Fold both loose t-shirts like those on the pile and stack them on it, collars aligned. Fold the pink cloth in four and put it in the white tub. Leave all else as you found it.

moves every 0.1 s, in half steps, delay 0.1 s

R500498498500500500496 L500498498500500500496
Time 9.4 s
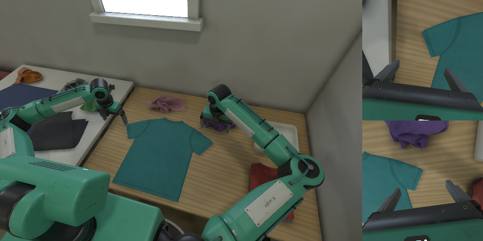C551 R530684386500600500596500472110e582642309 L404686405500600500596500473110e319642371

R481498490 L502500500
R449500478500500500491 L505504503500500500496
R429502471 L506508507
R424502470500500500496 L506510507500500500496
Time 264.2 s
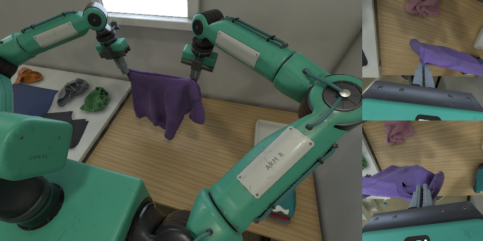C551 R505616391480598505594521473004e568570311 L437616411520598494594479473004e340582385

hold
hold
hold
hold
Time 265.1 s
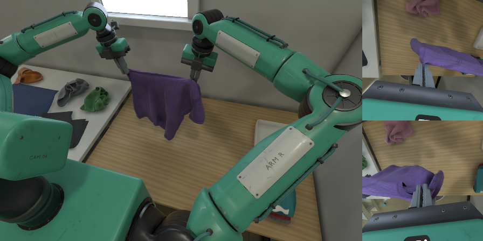C551 R505615391480598505594521473004e568570311 L437616411520598494594479473004e340582385

R492468582513502493500 L515524575509500494500
R485466597516502490500 L516532587511500493500e529516515
R483470589516500490500 L514532581513500493500
R484472576516500492500e449484542 L513532567512500491500
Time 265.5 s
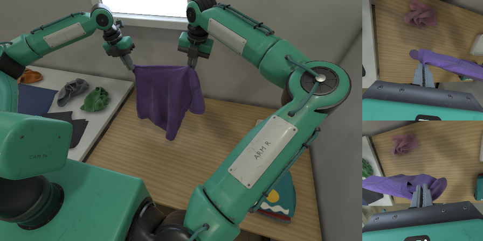C551 R503610407485598513595518474004e561568319 L440621425524597499593476471004e343584387

R486478567518502491500 L512532557512500491500
R486482559518502491500 L513534550512500491500
R487486553516502492500 L511536545513500493500
R487490545516502492500 L509538537513500493500
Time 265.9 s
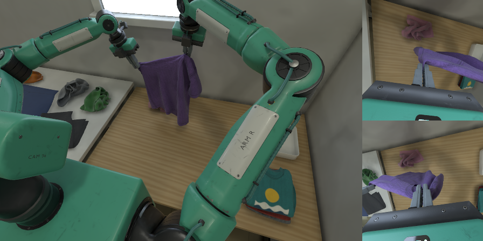C551 R500606421492597525596515475004e552564326 L442628438531595507591473469004e345589389

R488492536516500490500 L505538530512502491500
R490492527516500490500 L503538522510502491500
R490494519516502492500 L502538516510500491500
R495496512516502492500 L502540510510500491500e487522499
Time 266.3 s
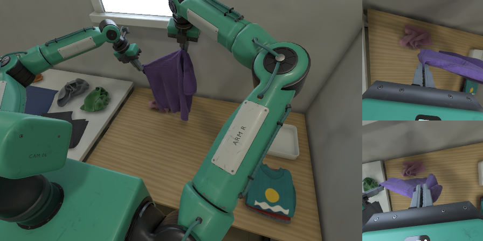C551 R497604429499594535596511476004e547563330 L443637444536592514589470466004e344595390

R497498505515500492500e495490497 L501540504510500491500
R499506494509500496500 L499542494
R498518482 L496546483502500500500
R495534472 L493550471500500502500
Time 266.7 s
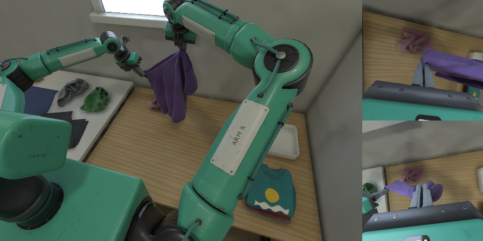C551 R496606429503590543597508476004e546561328 L443646444541589519588468464004e340600389

R493546463 L488552462501498504500
R490556453 L486554452
R488562445e520510489 L485554448501500504500
R488564443 L483554449
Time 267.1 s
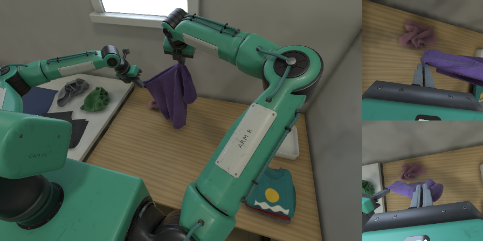C551 R494617422503590544597509476004e551563326 L441658436539590520588470464004e335604388

R486560446 L485550450500498502500e482514492
R488560445496500501500 L486548454500498502500e488510495
R488560443492498502500 L487546456499500504500
R487560439491498504500 L487546456
